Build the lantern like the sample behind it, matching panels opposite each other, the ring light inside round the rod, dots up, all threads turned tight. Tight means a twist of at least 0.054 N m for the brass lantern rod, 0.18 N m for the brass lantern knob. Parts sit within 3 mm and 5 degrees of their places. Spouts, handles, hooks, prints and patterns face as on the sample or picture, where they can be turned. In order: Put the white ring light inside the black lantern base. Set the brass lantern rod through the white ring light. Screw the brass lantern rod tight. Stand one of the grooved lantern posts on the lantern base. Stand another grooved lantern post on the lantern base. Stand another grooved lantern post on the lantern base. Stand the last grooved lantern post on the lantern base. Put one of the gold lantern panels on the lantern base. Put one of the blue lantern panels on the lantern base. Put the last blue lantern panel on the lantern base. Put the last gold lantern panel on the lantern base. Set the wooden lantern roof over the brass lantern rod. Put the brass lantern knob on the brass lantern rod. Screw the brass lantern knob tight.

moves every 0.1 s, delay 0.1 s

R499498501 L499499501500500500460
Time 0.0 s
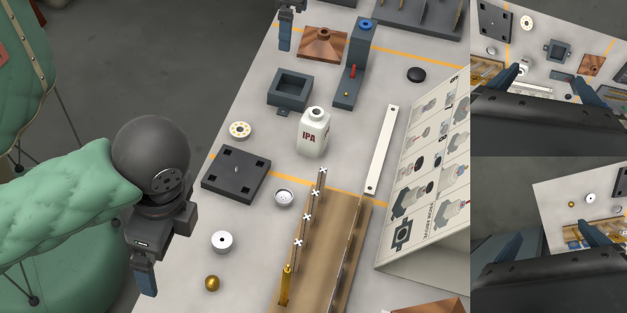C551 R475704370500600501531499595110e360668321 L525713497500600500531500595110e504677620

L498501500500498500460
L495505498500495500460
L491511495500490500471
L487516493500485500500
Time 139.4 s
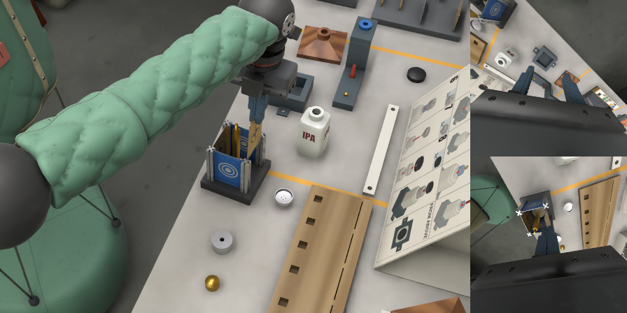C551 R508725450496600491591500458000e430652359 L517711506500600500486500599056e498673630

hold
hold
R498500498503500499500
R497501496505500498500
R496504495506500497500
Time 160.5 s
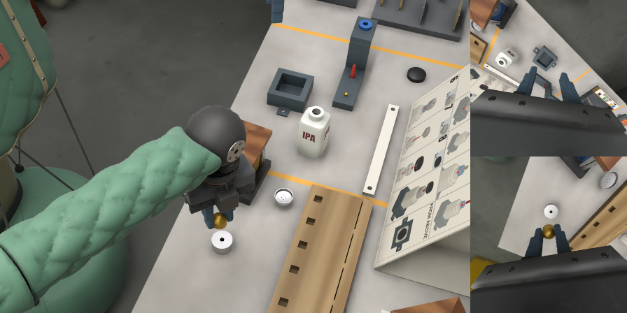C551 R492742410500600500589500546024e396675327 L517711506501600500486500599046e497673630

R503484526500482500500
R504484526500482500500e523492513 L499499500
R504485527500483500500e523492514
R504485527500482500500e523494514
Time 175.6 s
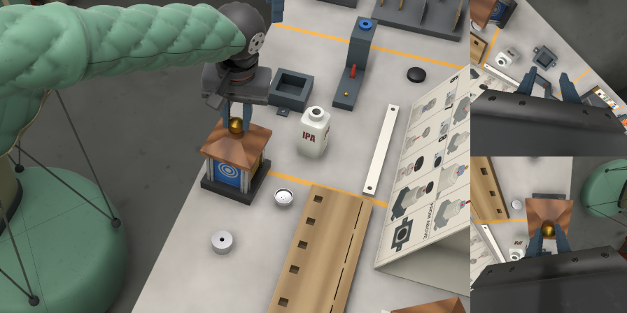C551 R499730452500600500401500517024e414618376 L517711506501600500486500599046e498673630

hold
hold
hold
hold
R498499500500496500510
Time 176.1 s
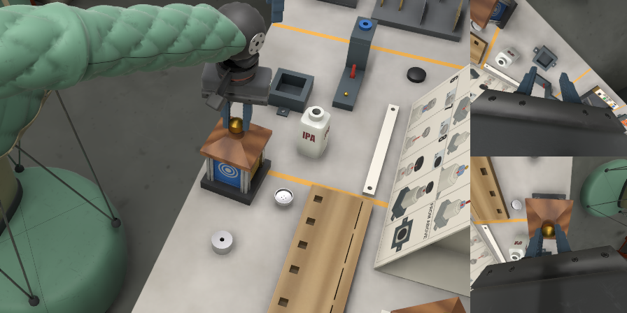C551 R499730452500600500402500517024e414618376 L517711507501600500486500599046e498673630

R498500500500489500500
R498500499500472500500
R499499499500456500500
R499499499500450500500
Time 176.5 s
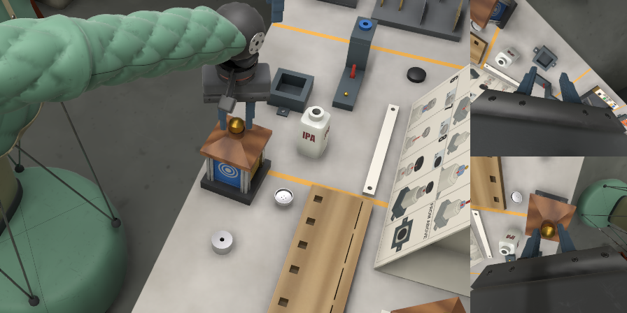C551 R499730452500600500403500477034e416625370 L517711507501600500486501599046e498673630

R499499500500449500500e512528482
R498499500500449500500
R498499500500448500500
R499499500500448500500e511527486
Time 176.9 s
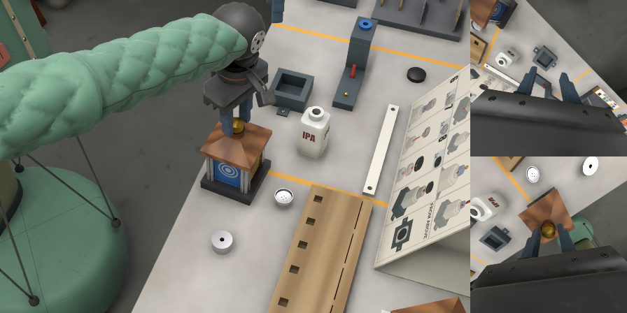C551 R499730452500600500448500415034e419636362 L517711507501600500486501599046e497673630

R499499499500449500500
R499499500500448500500e511525488
R499499499500448500500
R499498499500448500500e510524491
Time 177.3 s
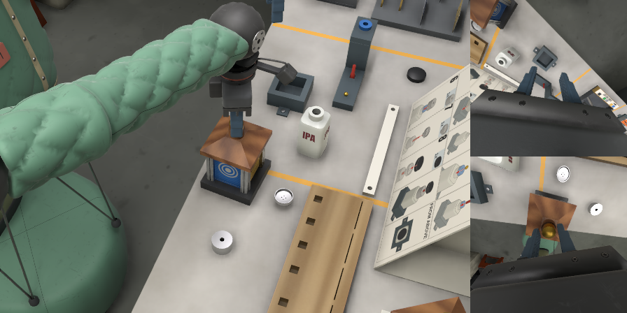C551 R499730452500600500523500403034e422645356 L517711506501600500486500599046e498673630

R498499500500448500500
R498499500500447500500e509523493
R499499499500448501500
R499499500500449500500e509521495
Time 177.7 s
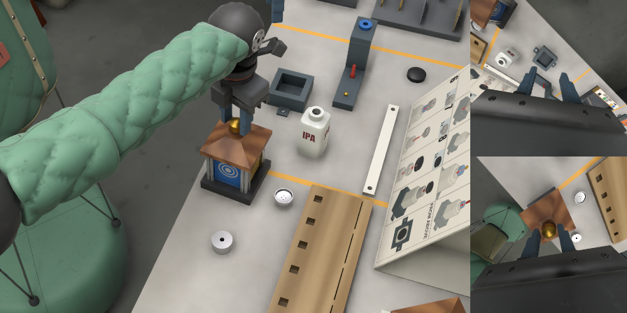C551 R499730452500600500585500448034e424654352 L517711507501600500486500599046e497673630

R499499500500449500500
R499498500500449500500e508520496
R499499499500449500500
R498499499500448500500e507519496
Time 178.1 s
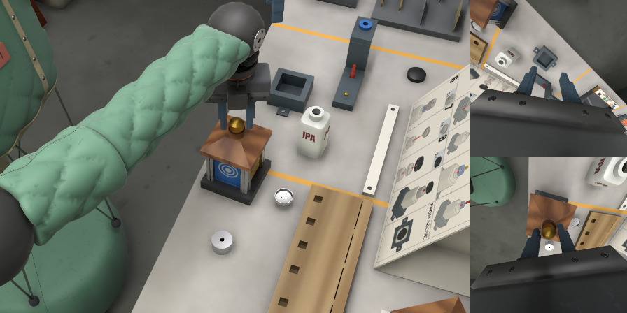C551 R499730452500600500597499523034e425661350 L517711507501600500486501599046e497673630

R498499499500448501500
R499498500500449500500e508519498
R499499500500448500500
R499499500500449500500e507516499
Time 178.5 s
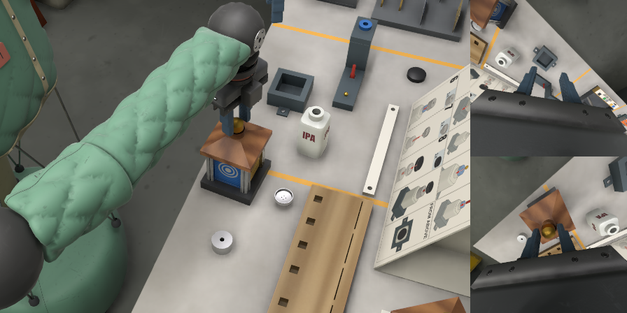C551 R499730452500600500551500586034e427669348 L517711507501600500486500599046e497673630

R499499499499449500500
R498498499499448500500e507517499
R498499500500449500500e506516499
R499499500500447500500
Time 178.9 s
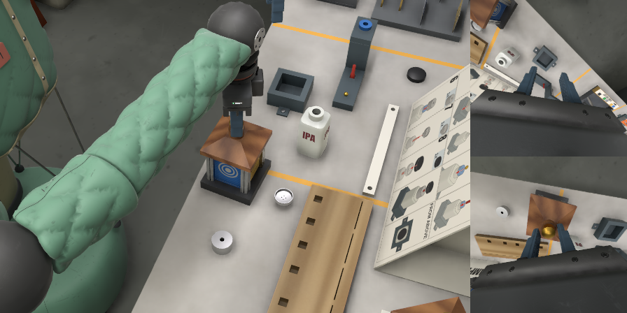C551 R499730452500600500487500599034e428672347 L517711507501600500486500599046e497673630

R499499499500451500500e506515500
R499499499500471500500
R499498500500489500500
R499498500
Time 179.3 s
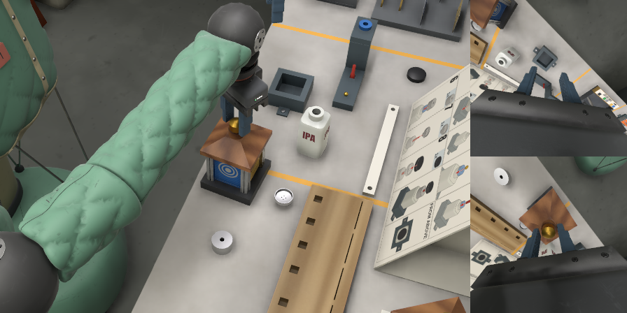C551 R499731452500600500435500576034e429677346 L517711506501600500486500599046e497673630

hold
R499499499500501500466
R499499499500504500500
R498499500500510500500
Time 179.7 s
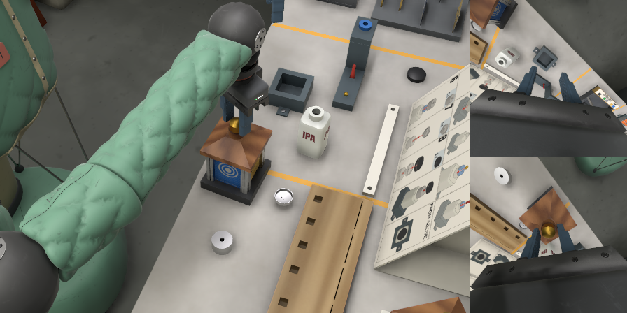C551 R499730452500600500437500578025e430677346 L517711506501600500486500599046e497673630

R498499500500527500500
R498499500500543500500e500492503
R498499500500551500500
R498499500500552499500e499489503
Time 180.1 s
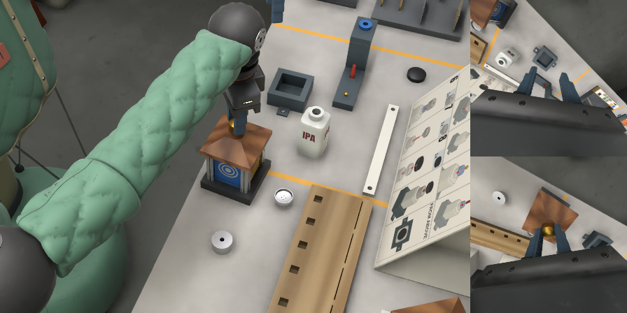C551 R499730452500600500489500599024e429673347 L517711506501600500486500599046e497673630

R498499500500551499500
R498499500500552500500e500489504
R498499500500552500500
R498499500500551500500e500489505
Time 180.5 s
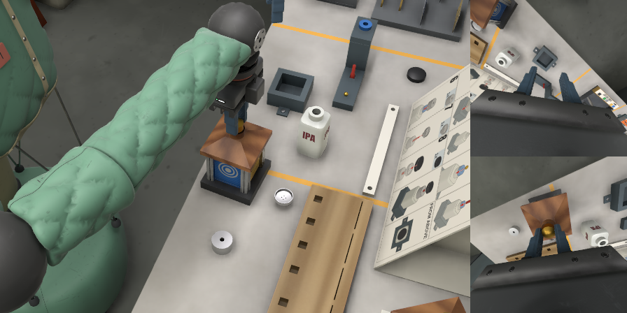C551 R499730452500600500563500578024e427667348 L517711506501600500486500599046e497673630

R498499500501551500500
R498499500501552500500e499488505
R498499500500552500500
R498499500500553499500e500487507
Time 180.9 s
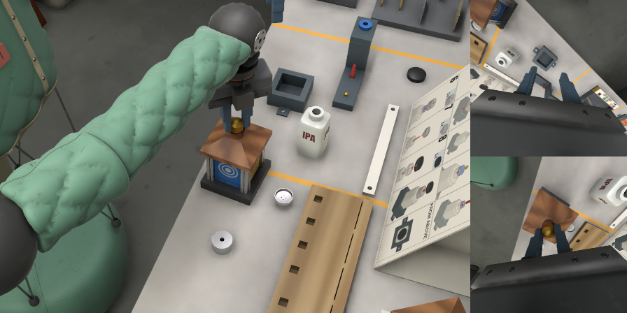C551 R499731452500600500599500511024e425660350 L517711506501600500486500599046e497673630

R498499500500552499500
R498499500501551500500e499486507
R498499500501552500500
R498499500500551499500
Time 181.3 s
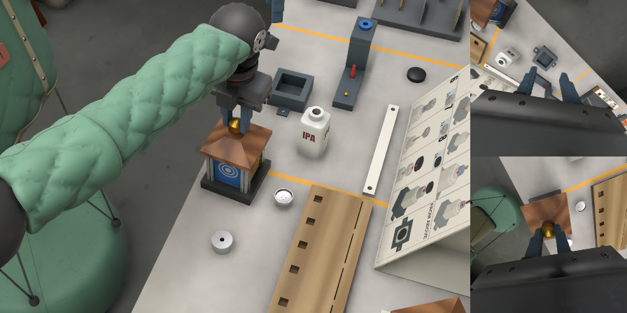C551 R499731452500600500578500437024e423653353 L517711506501600500486500599046e497673630

R499499500500551500500e500485510
R499499500500552500500
R498499500500552500500e500483512
R498499500500552500500
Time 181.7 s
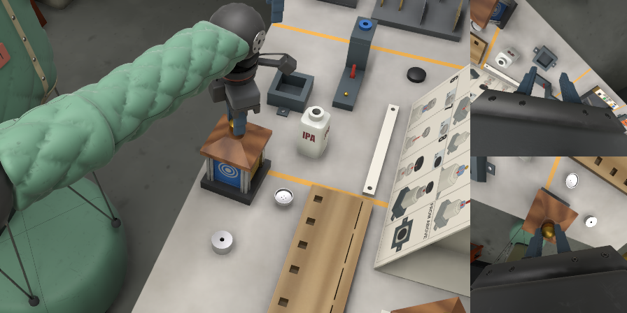C551 R499731452500600501510501400024e421644357 L517711506501600500486500599046e497673630

R498499500500551500500e500482513
R498499500500553500500
R498499500500553500500
R498499500500551500500e500480518
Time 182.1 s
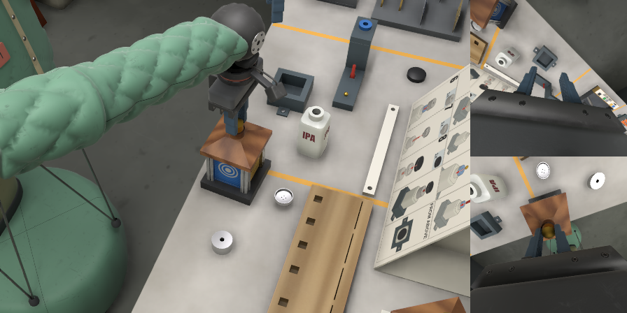C551 R499731452500600501437501422024e419635362 L517711507501600500486500599046e498673630

R498500499500552500500
R498500499499552500500
R498500499499551500500e500478524
R498500499500548500500
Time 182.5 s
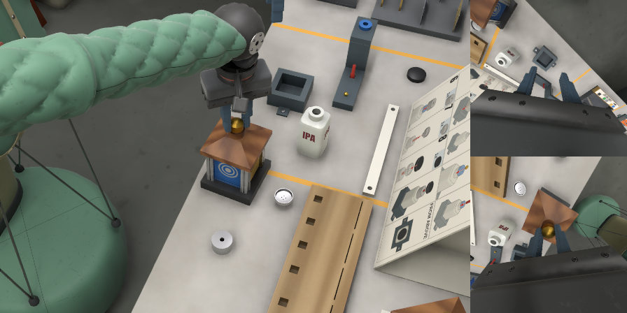C551 R499731452501600500402501480024e417627368 L517711507501600500486500599046e497673630

R498500500500530500500
R498500499500510500500
hold
hold
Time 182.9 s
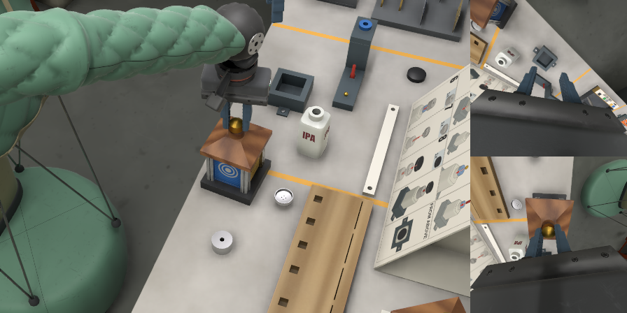C551 R499731452501600500401501517024e415620374 L517711507501600500486500599046e498673630

R499499499500500500500
hold
hold
hold
R499499499500500500500
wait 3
R499499499500499500511
R498499499500495500500
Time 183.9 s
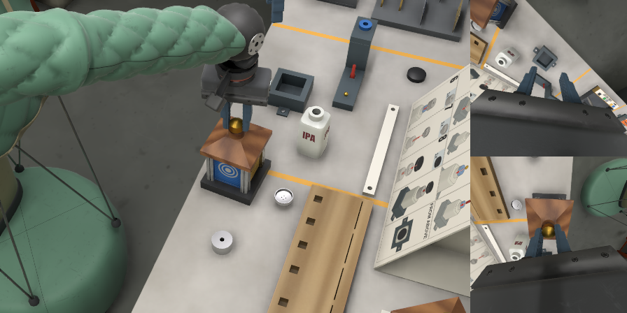C551 R499731452500600500402500518024e415620374 L517711507501600500486500599046e498673630

R498499499500489500500
R498499500500472500500
R499499500500456500500
R499499499500449500500
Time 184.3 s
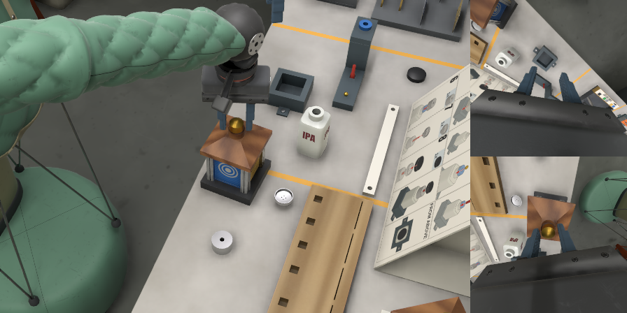C551 R499731452500600500401500488035e416626368 L517711506501600500486501599046e498673630

R499499499500448500500e513528483
R499499500499449500500
R498498501500449500500
R498499500500447500500e511528486
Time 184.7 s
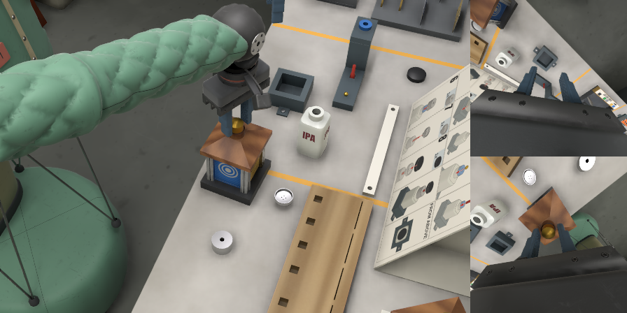C551 R499731452500600500439500421035e419637361 L517711506501600500486500599046e497673630

R499499499500448500500
R499499499500448500500
R499499499500449500500e509524491
R498499500500449500500
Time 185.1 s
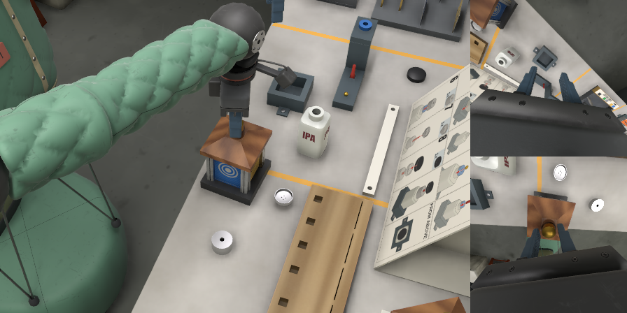C551 R499731451500600500513500401035e422646356 L517711506501600500486500599046e497673630

R499498500500448500500e509522493
R499499499500450500500
R499499499500449500500
R499499500500448500500e509521495
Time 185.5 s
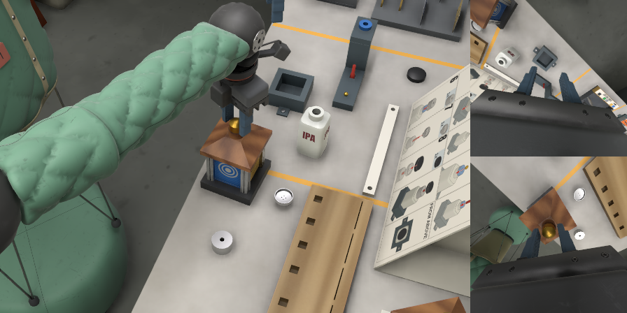C551 R499731452500600500580500440035e424655352 L517711507501600500486501599046e497673630

R499499500500449500500
R498499500500448500500e508520496
R498499499500449500500
R499498499500448500500e507518497
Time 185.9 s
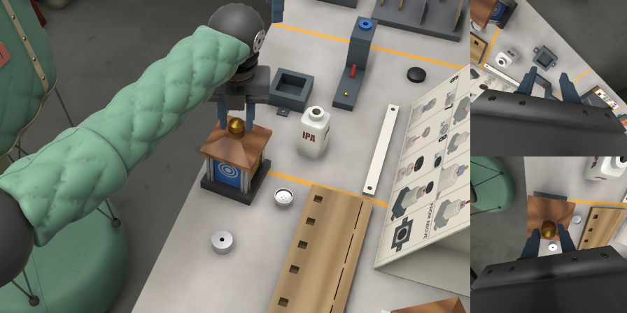C551 R499731452500600500600500504035e425660350 L517711506501600500486500599046e497673630

R499499499499449500500
R499499500499449500500
R498499500500448501500e507518498
R499499500500449501500
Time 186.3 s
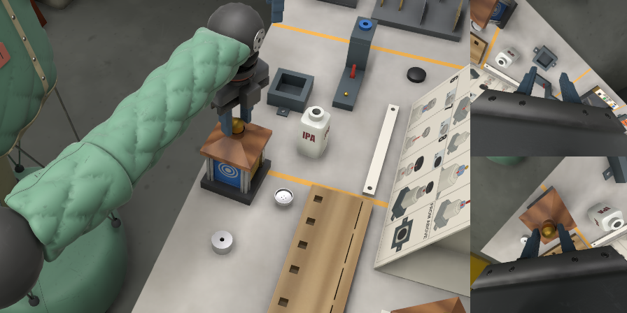C551 R499731452500600500560500580035e427669348 L517711507501600500486500599046e497673630

R499498500500449500500e506516498
R499499500500449500500
R498498499500448500500e506516499
R498499499500448500500
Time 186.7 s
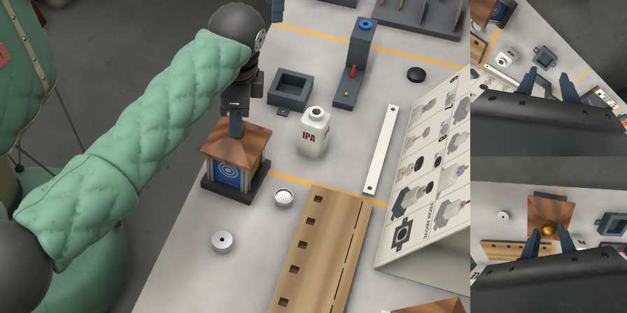C551 R499731452500600500486500599035e429675347 L517711506501600500486500599046e497673630

R499498500500451500500e506514500
R499500499500470500500
R499498500500490500500
hold
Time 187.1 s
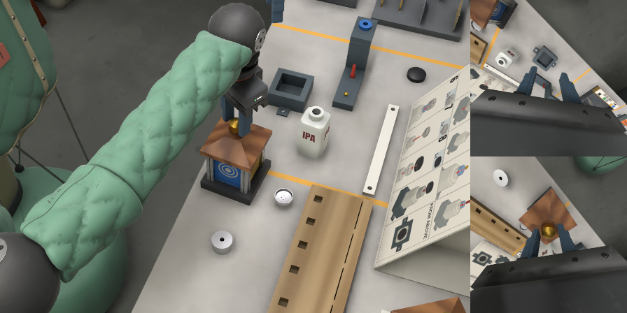C551 R499731452500600500435500576035e430678346 L517711506501600500486500599046e497673630

hold
R499499499500505499465
R499499499500511499500
R499499499500527500500
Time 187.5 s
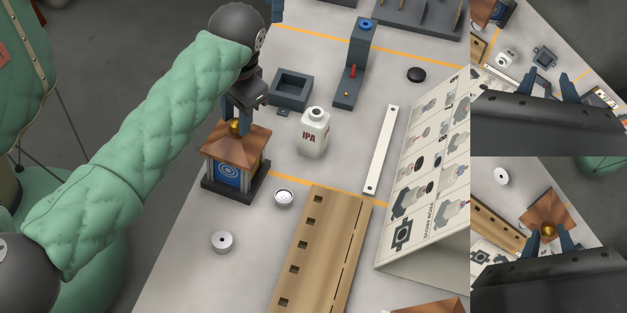C551 R499731452500600500437500578035e430678346 L517711507501600500486500599046e497673630

R499499500500543500500e500492502
R498499500500551500500
R498499500500552500500e499489503
R498499500500552500500
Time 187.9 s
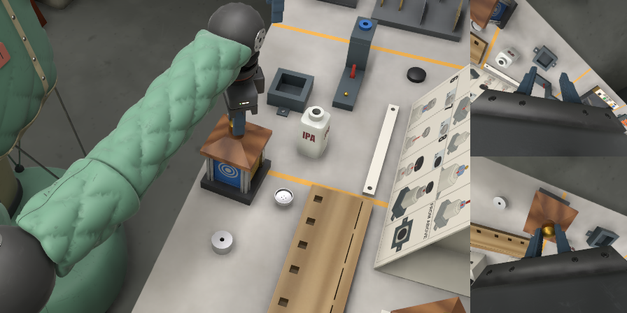C551 R499731452500600500488500599024e429674347 L517711506501600500486500599046e497673630

R498499500500553499500e499488504
R498499500500553499500
R498499500501551500500e500490504
R498499500501551500500
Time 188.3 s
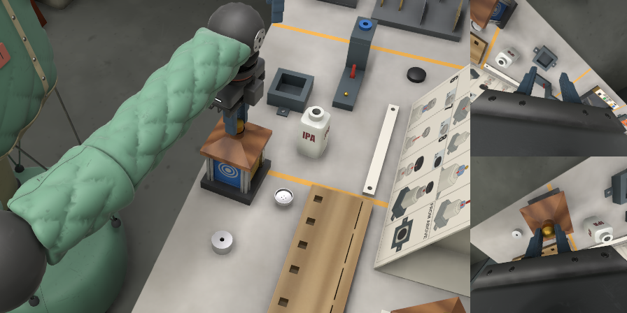C551 R499731452500600500570500571024e427666349 L517711506501600500486500599046e497673630

R498499500500551500500e500489505
R499499500500552499500
R499499500500551499500e499487506
R498499500501552499500
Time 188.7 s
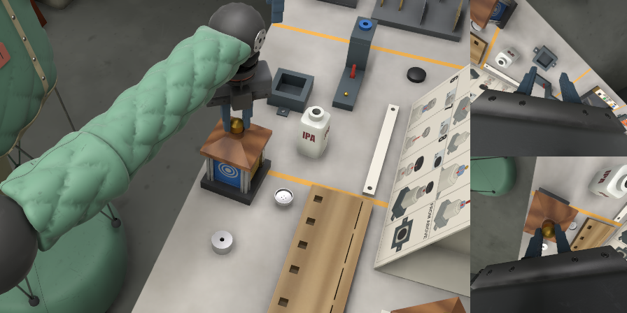C551 R499731452500600500599500511024e426661350 L517711506501600500486500599046e497673630

R498499500501553499500e499488506
R499499500500551499500
R498499500500551500500e500485509
R498500500500551500500
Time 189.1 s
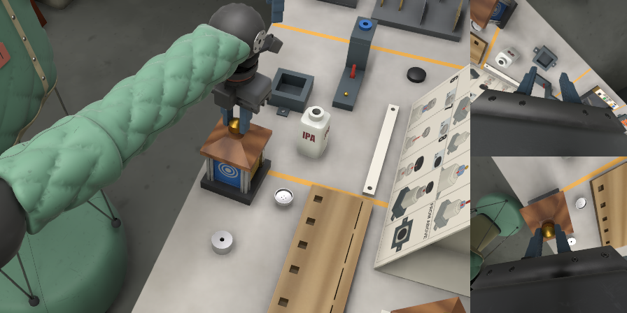C551 R499731452500600500578500437024e424654352 L517711506501600500486500599046e497673630

R499500500500553499500e500484510
R498500500500552500500
R498500500500551500500e500484512
R498500500500552500500
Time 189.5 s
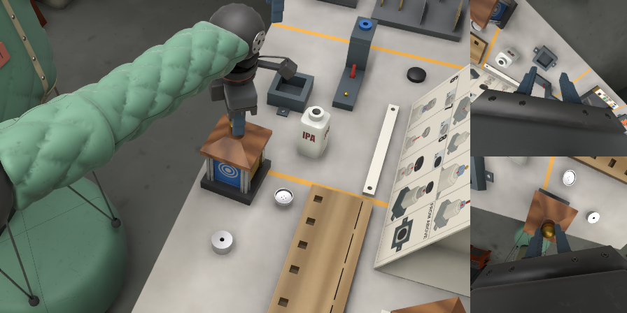C551 R499731452500600500511500401024e422646356 L517711506501600500486500599046e498673630

R498500500500551500500e500482514
R498500500500551500500
R498500500500551500500
R498500500500551500500e500480518
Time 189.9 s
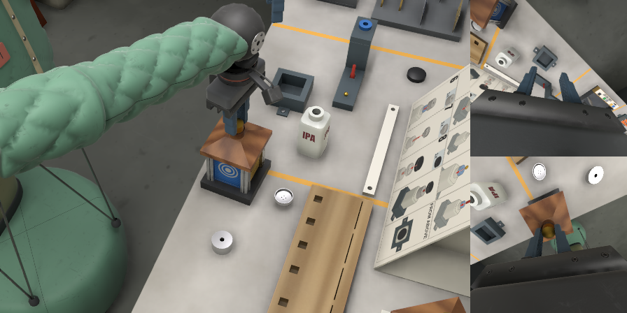C551 R499731452500600500436501423024e419636361 L517711506501600500486500599046e498673630

R498500499500552500500
R498500500500551500500
R498500499500548500500e500480523
R498500499500530500500
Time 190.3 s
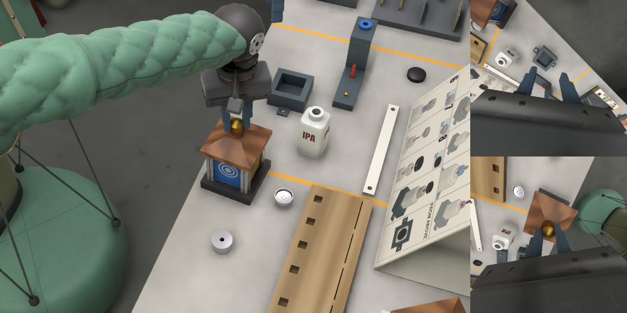C551 R499731452500600500401500490024e416626369 L517711507501600500486500599046e498673630

hold
hold
R498500499500500500500
hold
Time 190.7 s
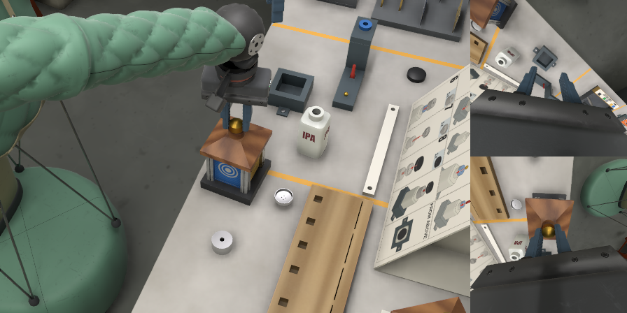C551 R499731452500600501401500517024e415621373 L517711507501600500486500599046e498673630

hold
R499499499500500500500
hold
hold
